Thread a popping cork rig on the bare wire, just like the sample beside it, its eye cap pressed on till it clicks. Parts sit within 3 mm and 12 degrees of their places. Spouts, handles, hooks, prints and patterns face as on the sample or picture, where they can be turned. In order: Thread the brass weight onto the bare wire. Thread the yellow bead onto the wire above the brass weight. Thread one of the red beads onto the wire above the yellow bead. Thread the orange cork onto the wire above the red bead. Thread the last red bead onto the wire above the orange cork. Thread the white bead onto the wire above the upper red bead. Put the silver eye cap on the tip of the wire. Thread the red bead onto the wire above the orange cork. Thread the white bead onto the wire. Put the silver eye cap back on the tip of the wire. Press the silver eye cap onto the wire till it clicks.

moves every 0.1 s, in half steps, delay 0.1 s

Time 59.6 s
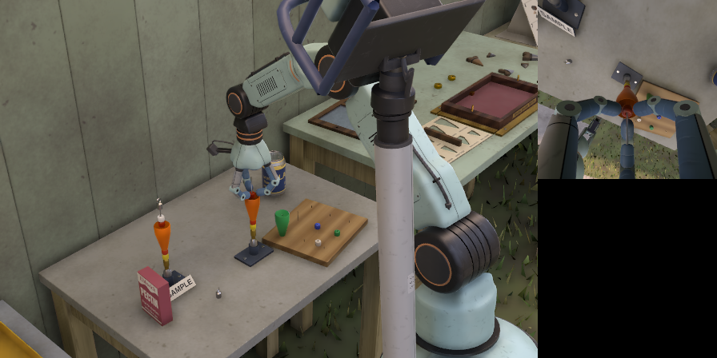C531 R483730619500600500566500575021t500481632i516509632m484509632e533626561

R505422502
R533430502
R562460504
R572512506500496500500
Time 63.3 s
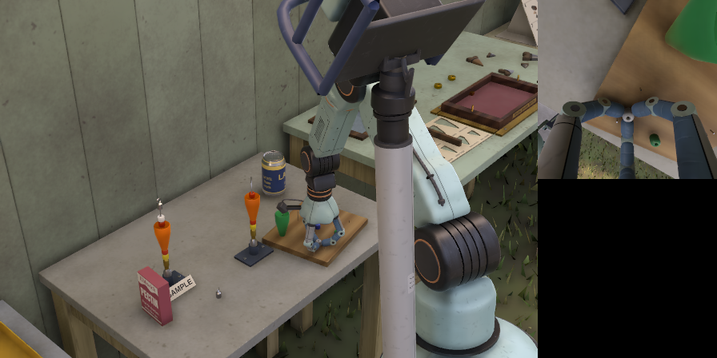C531 R523772623500600500552500585013t500487633i513508633m488507633e542637578

R500500500t500501498i497498497m503498497
Rt500502497i496497496m504498496
Ri496497497m504498497
Ri497498498m503499498
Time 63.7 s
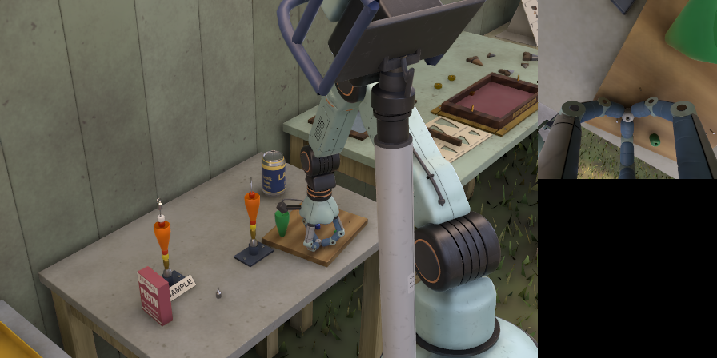C531 R523772623500600500552500585012t500487632i512507632m488506632e542637578

Rt500502499m503499499
hold
R500498500
R500484500
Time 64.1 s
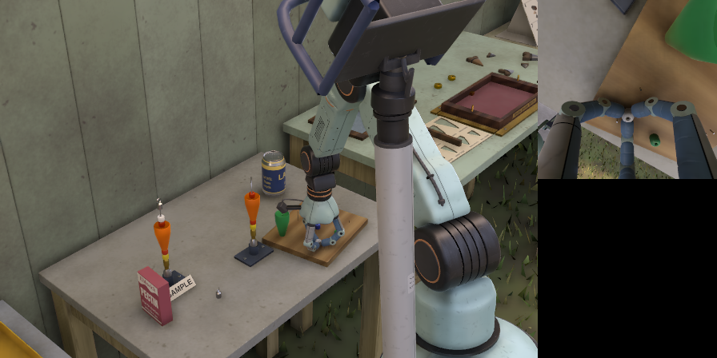C531 R523772623500600500552500585012t500487632i513507632m488507632e542637578

R497464499
R488438500500502500500
R477418499500504500500
R464408497500506500500
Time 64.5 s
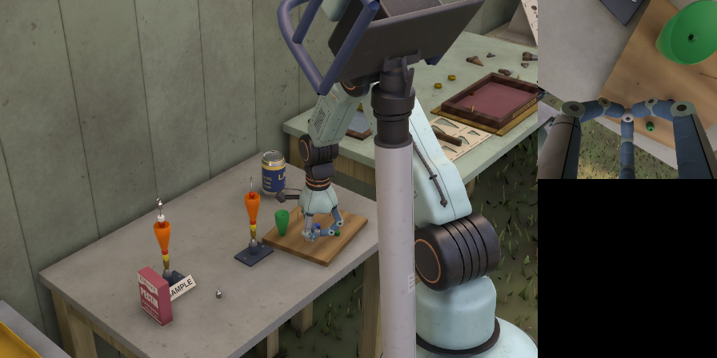C531 R521762623500600500553500585012t500487632i513507632m488507632e543632575

R457404497500508500500
R454404496499508498500
R454406496499508498500
R452404497498508501500
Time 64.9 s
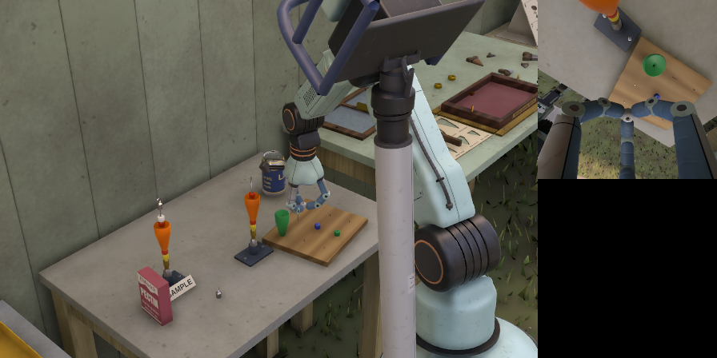C531 R512740622500600500558499582012t500487632i513507632m488507632e544623564

R452406497498508501500
R442410498500508500500
R432424497500508500500
R421444494500508500500
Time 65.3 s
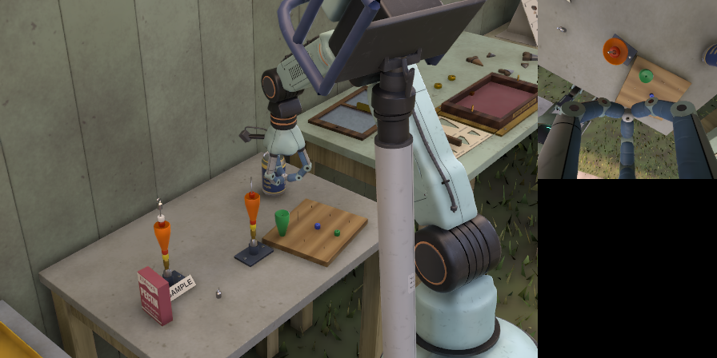C531 R500720621500600501562499578012t500487632i513507632m488507632e544618557

R418466493500508500500
R431484495
R455496498498502501500
R478500498
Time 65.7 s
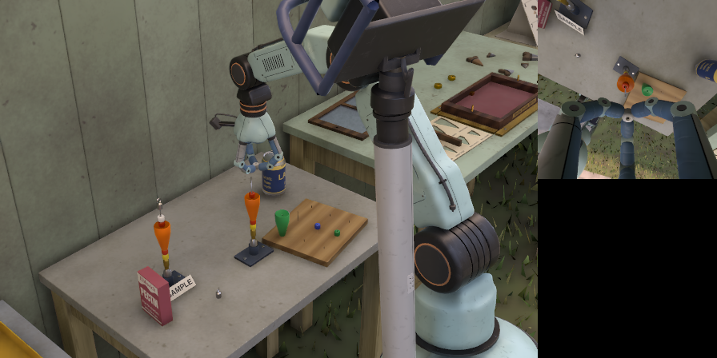C531 R485713619501600500566499575012t500487632i513507632m488507632e538620556

hold
R500500500
hold
hold
R500512500
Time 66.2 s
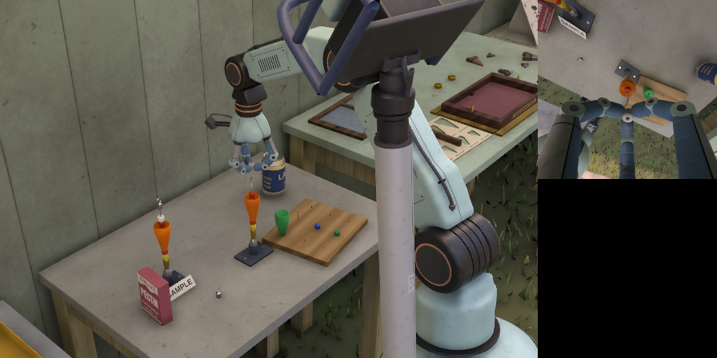C531 R483713619500600500566500575012t500487632i513507632m488507632e536621557

R500522500i497497498m503498497
R500524500
R500520500
R500518500
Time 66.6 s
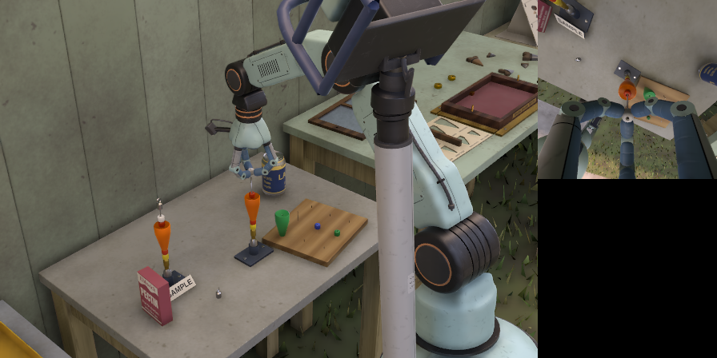C531 R483718619500600500566500575012t500487632i513507632m488506631e536622558

R500520500
R500530500
R500540500m502498499
R500540500
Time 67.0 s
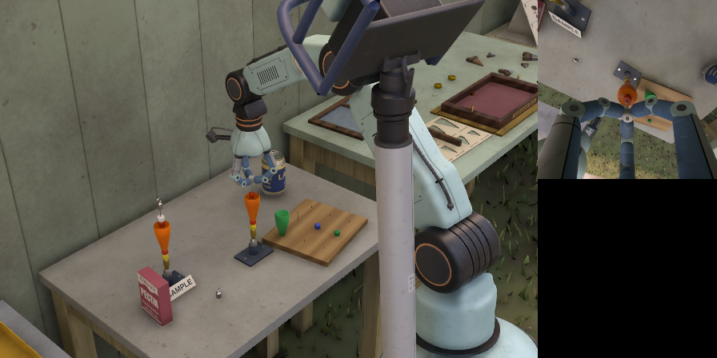C531 R483723619500600500566500575012t500487632i513507632m488506631e535624559

R500532500
R502518499
hold
R500500500
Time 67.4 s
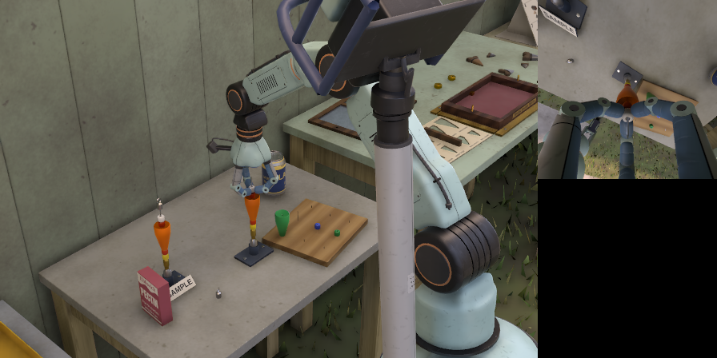C531 R483729619500600500566500575012t500487632i513507632m488506631e533626561

hold
Rt500502499i498498499m502499499
Rt500501500i499499500m501500500
Rt500499500i501501500m499501500
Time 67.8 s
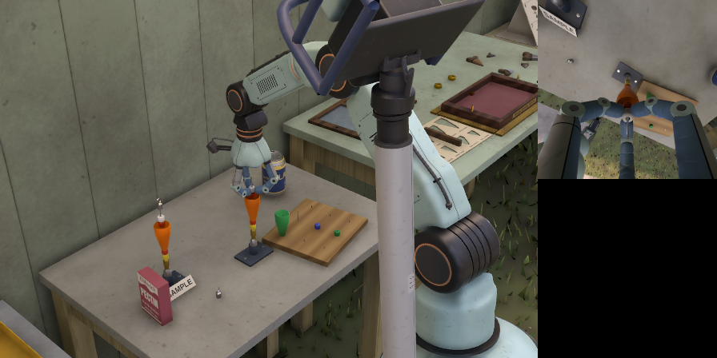C531 R483729619500600500566500575012t500487632i513507632m488506632e533626561

Rt500497500i503502500m497501500
hold
Rt500498500m498501500
Rt500498500
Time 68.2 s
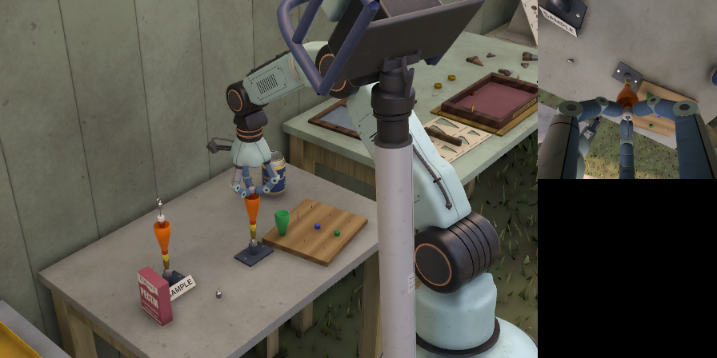C531 R483729619500600500566500575018t500483632i516509632m485507632e533626561

Rm499501500
hold
Rm499501500
hold
R500498500t500498500i501501500m499502500
R500484500
R500464500
R499438498m500500501
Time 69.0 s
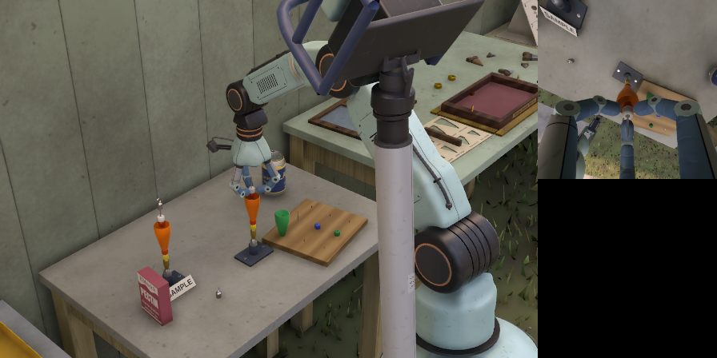C531 R483728619500600500566500575022t500481632i517509632m484510632e534625560

R497418495
R483418470500498500500
R471432443500496500500
R458460420500492500500
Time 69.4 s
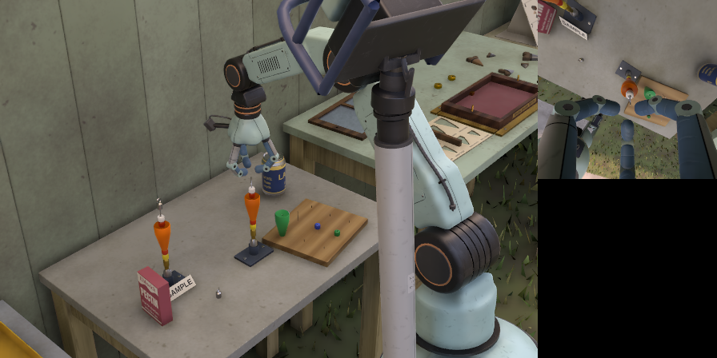C531 R482712616500600500566500575023t500480632i517510632m483510633e537620555

R451486408500490500500
R449502405499490498500
R450512406499492498500
R455532415498492501500
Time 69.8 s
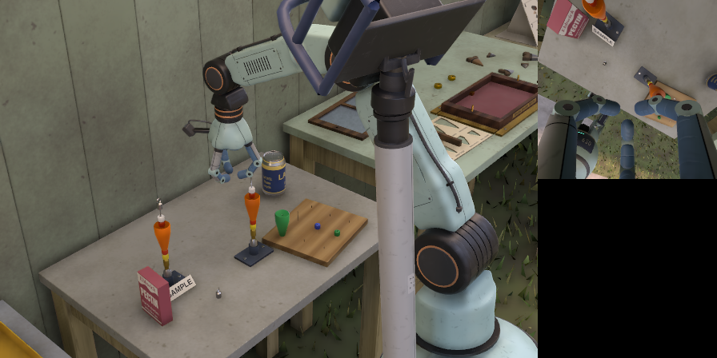C531 R472707597500600501560499580023t500480632i517510632m484510633e536615546

R463558425498492501500
R474582450
R486598476498498501500
R495606491498498501500
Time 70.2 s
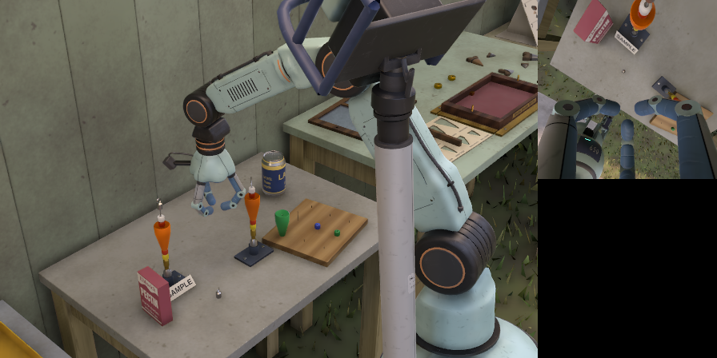C531 R464719581501600500557499582023t500480632i517510632m484510633e531617542

R499606498501498502500
R502608499501498502500
R502608499
R500602500
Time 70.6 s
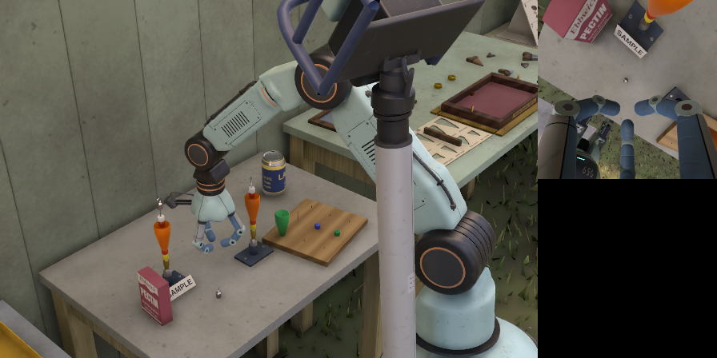C531 R463742580500600500555500583023t500480632i517510632m484510633e522625547

R500592500501498502500
R502570499
R502546499
R500522500500500500500
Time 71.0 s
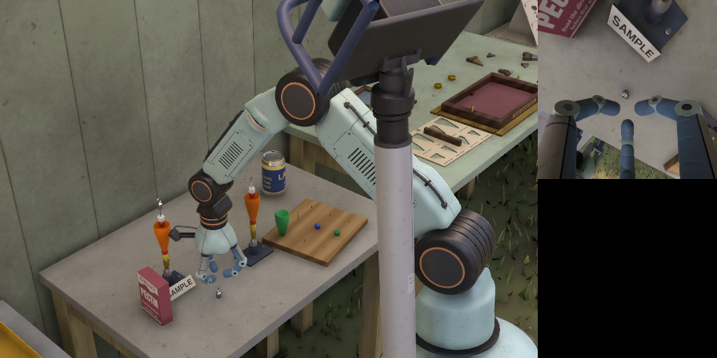C531 R463762580500600500555500584023t500480632i517510632m484510633e514635552

hold
hold
hold
hold
R500496500500494500500
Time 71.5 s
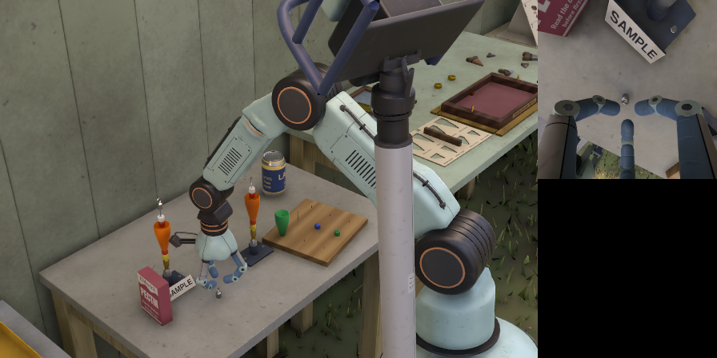C531 R463765580500600500555500584023t500480632i517510632m484510633e513637552

R500490500500486500500
R500482500500478500500
R500476500500470500500
R500472500500464500500
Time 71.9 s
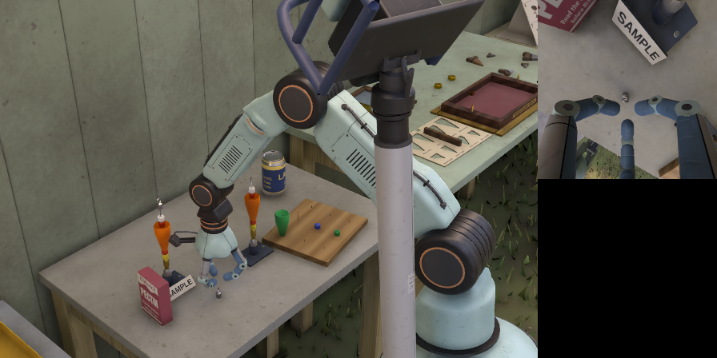C531 R463763580500600500546500589023t500480632i517510632m484510633e514635552

R500472500500464500500
R500470500500462500500
R500470500500462500500
R500470500499462498500
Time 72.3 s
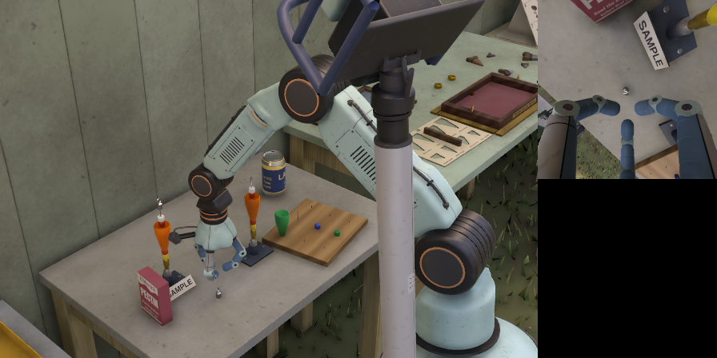C531 R463757580500600500520500598023t500480632i517510632m484510633e517632550

R500470500499462498500
R500470500500462500500
R500472500500462500500
R498470501500462500500
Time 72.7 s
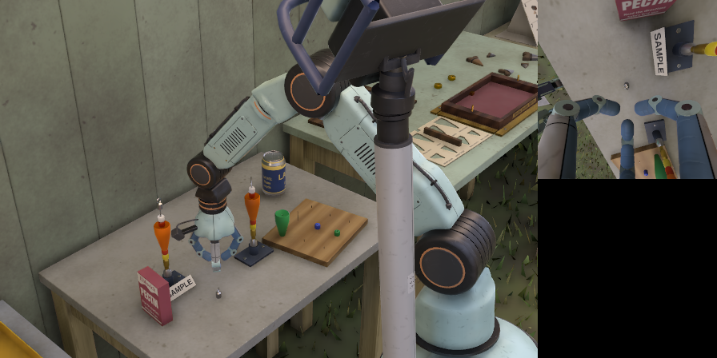C531 R463750580500600500491500600023t500480632i517510632m484510633e519628549

R500470500500464500500
R500470500500462500500
R500470500499462498500
R500472500499462498500
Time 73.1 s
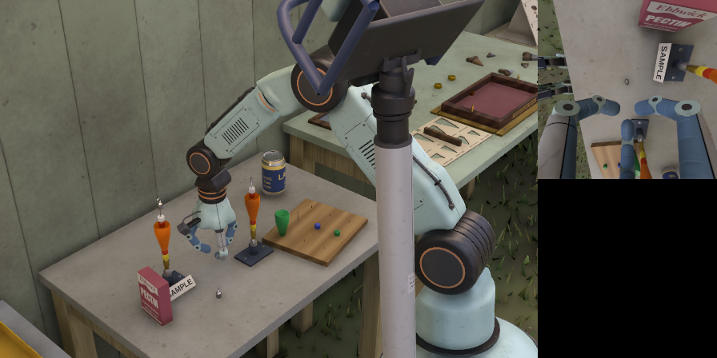C531 R463743580500600500463500593023t500480632i517510632m484510633e522625547

R499472503500462500500
R501470502500464500500
R500470500500464500500
R500470500500462500500
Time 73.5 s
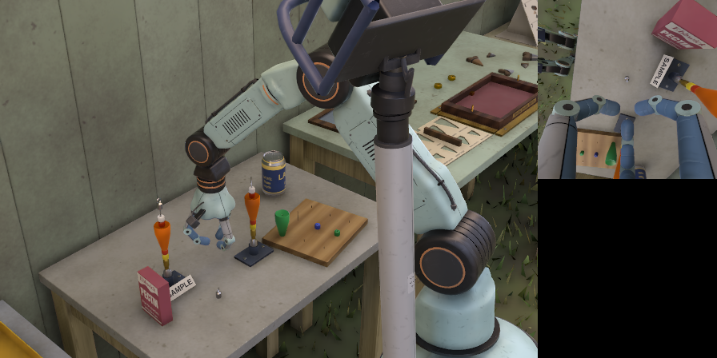C531 R463737580500600500438500578023t500480632i517510632m484510633e524622546

R500472500500462500500
R500474500500462500500
R500476500500462500500
R500484500499462498500
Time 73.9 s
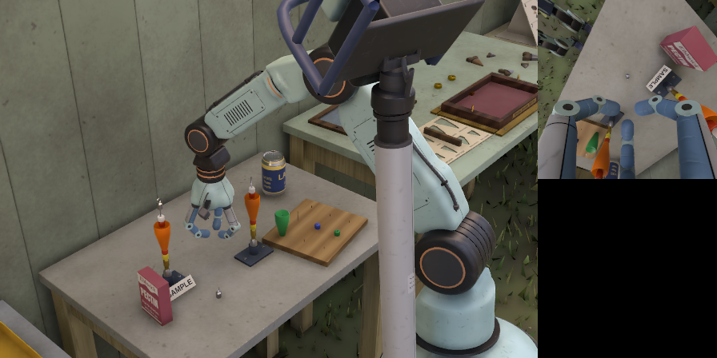C531 R463731580500600500418500557023t500480632i517510632m484510633e527620544

R500492500499462498500
R498500501500462500500
R500506500500462500500
R500514500500462500500
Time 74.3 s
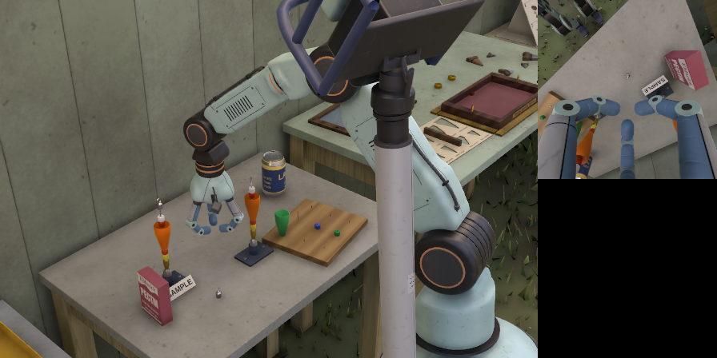C531 R463728580500600500405500531023t500480632i517510632m484510633e527619544

R500520500500464500500
R500526500500462500500
R500528500500462500500
R500530500500462500500
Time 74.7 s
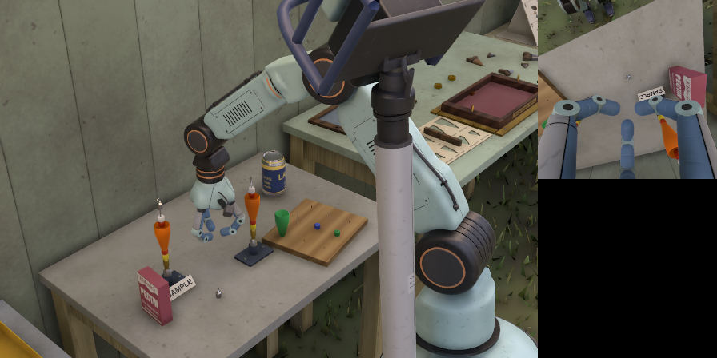C531 R463733580500600500400500503023t500480632i517510632m484510633e526621545

R500530500500462500500
R500530500500462500500
R500530500500464500500
R502530499500462500500
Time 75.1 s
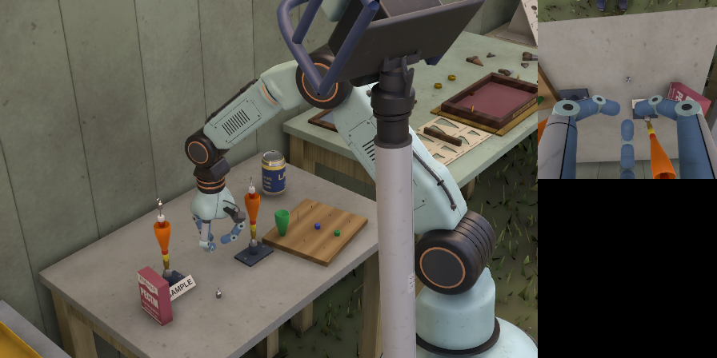C531 R463739580500600500403500474023t500480632i517510632m484510633e523624546

R500528500500462500500
R500530500500462500500
R500530500501462502500
R500528500501462502500
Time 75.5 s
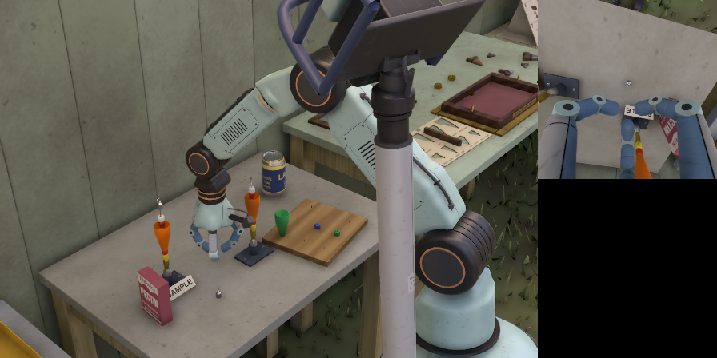C531 R463746580500600500415500447023t500480632i517510632m484510633e521627548

R500528500500462500500
R500530500500462500500
R500530500500464500500
R500530500500464500500
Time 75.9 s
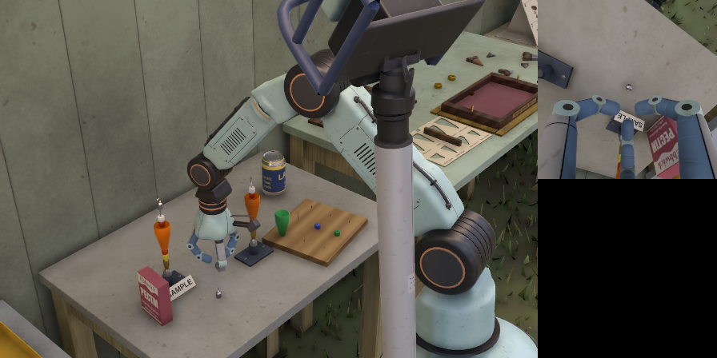C531 R463752580500600500434500425023t500480632i517510632m484510633e518629549

R500530500500462500500
R500528500500462500500
R500530500500462500500
R500528500501464502500
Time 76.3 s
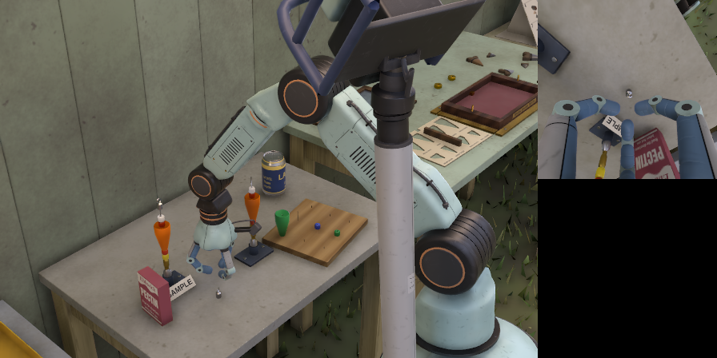C531 R463759580500600500458500409023t500480632i517510632m484510633e516633551

R500526500500468500500
R500518500502476499500
R500512500500484500500
R501506497500492500500
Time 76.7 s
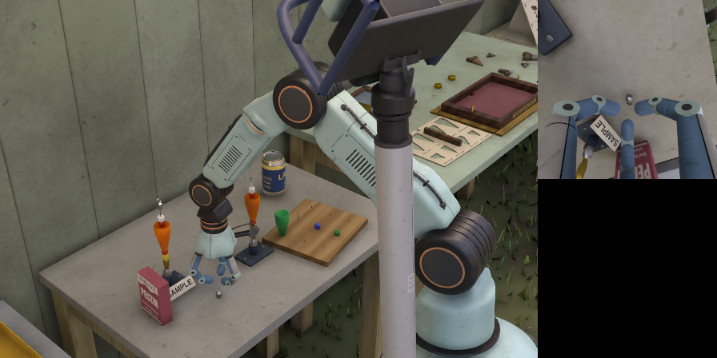C531 R463764581500600500480500402023t500480632i517510632m484510633e513636552

R500502500
hold
hold
hold
R498510497
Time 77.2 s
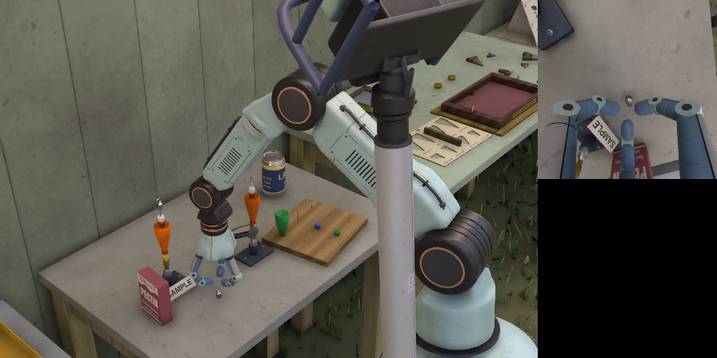C531 R463765580500600500484500401023t500480632i517510632m484510633e513637552

R499520494
R498524497
R499524498
R499524498
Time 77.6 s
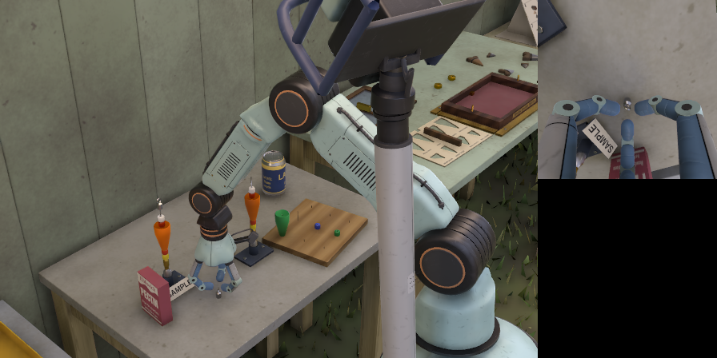C531 R463769580500600500484500401023t500480632i517510632m484510633e512639553

R500524500
R500524500
R500522500
R500512500
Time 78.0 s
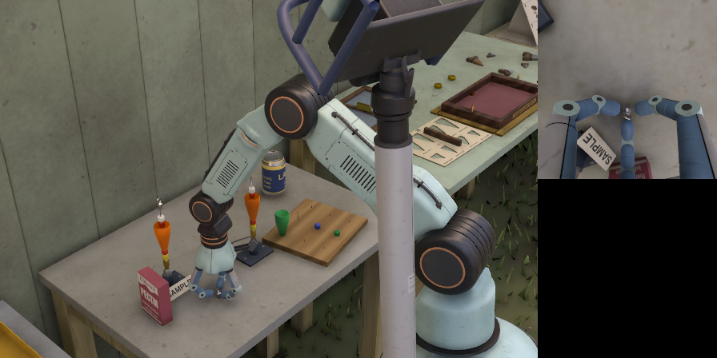C531 R463774579500600500484500401023t500480632i517510632m484510633e510642554

hold
hold
Rt500505500i496498500m505497500
hold
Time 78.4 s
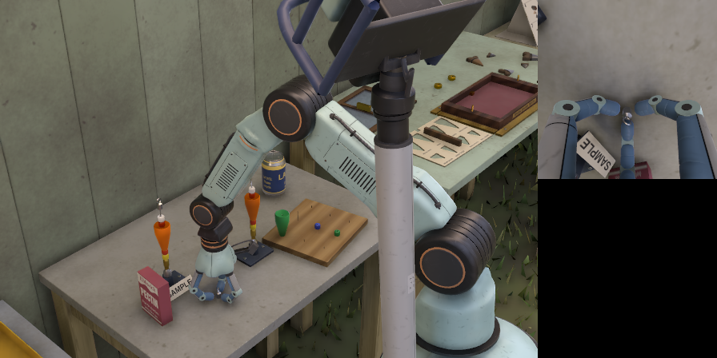C531 R463775579500600500484500401023t500481632i517510632m484510633e509643554

Ri496498500
Rt500504500i496497500m505497499
Ri496497500
Rt500504500i496497500m504497500
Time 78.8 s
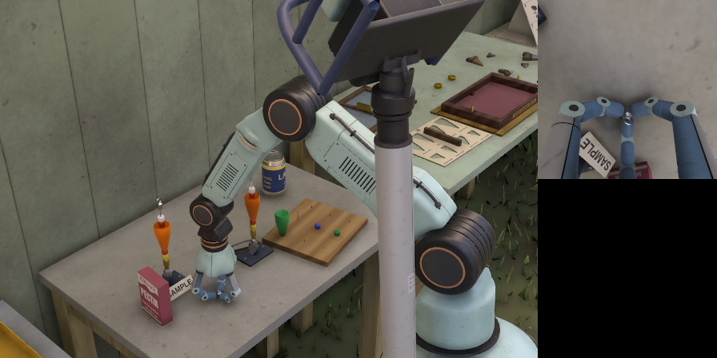C531 R463775579500600500484500401011t500486632i512507633m489506633e509643554

Rt500500499i498499498m502499498
Rt500502498i496498496m504498496
hold
Rm503498498
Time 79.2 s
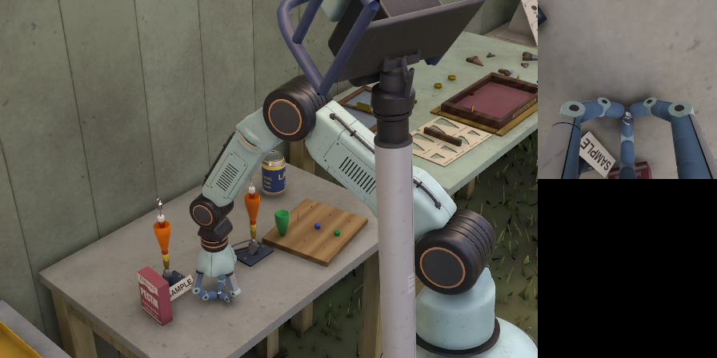C531 R463775579500600500484500401009t500487632i511506632m490506632e509643554

Ri497499498
hold
hold
R500482500
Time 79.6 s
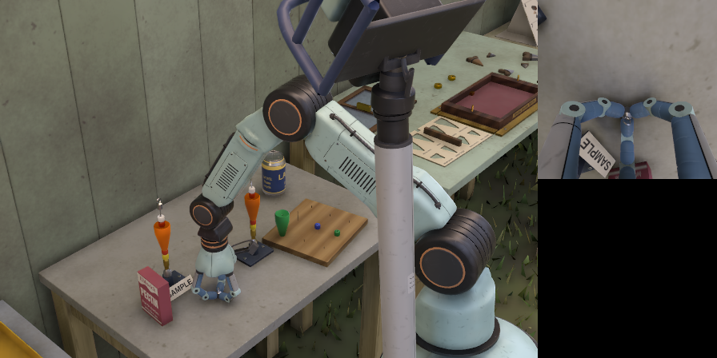C531 R463775579500600500484500401009t500487632i511506632m490505632e509643554

R501464502
R504450507500506500500
R506448510500514500500
R503462510500524500500
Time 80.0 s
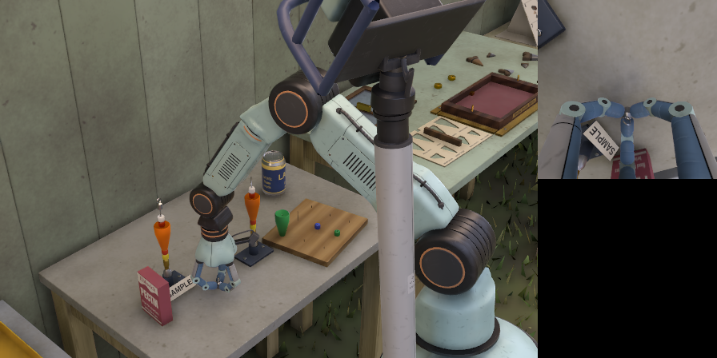C531 R464767580500600500481500402009t500487632i511506632m490505632e512639553

R501478506500534500500
R503484505500538500500
R504482507500538500500
R505478509500538500500
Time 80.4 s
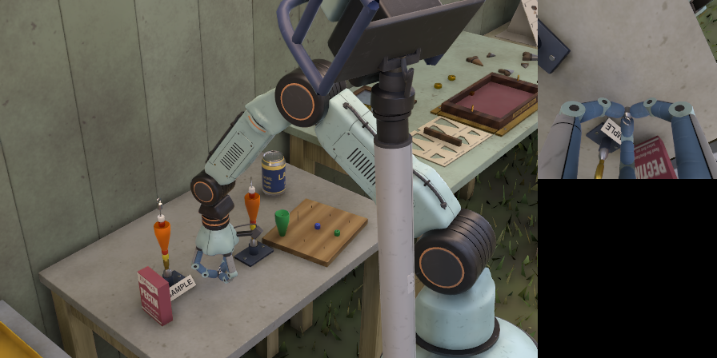C531 R464762582500600500457500410009t500487632i511506632m490505632e515635552

R506476510500538500500
R506476510500538500500
R504476511500538500500
R504476511500538500500
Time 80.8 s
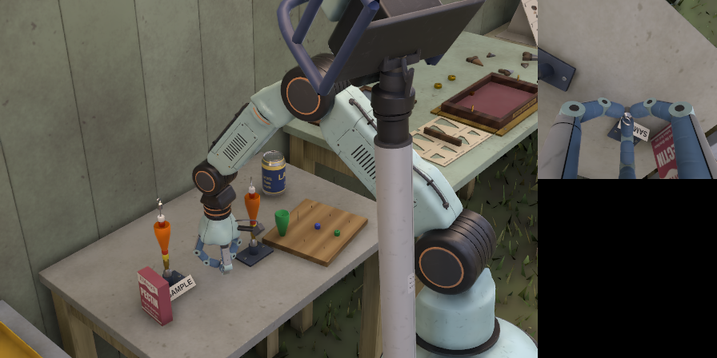C531 R465757584500600500433500426009t500487632i511506632m490505632e517632552

R507476512500538500500i498498499
R506474510500538500500
R506474510500538500500
R504476511500538500500
